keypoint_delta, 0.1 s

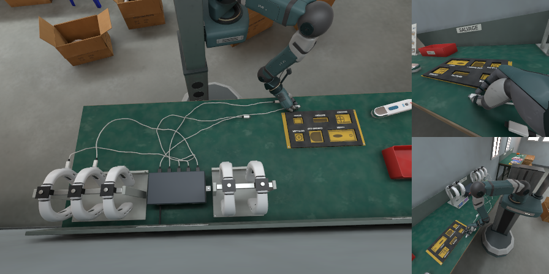R 427 975 508, 74 67 6, 8 0 -100, 0, tips 16 37 124, 16 59 126, 7 44 75. Base. Camera 989, -3 94 33, 100 3 0

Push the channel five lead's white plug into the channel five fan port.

R495493505498499516501499486t499489500i498511498m500500500 B500500500
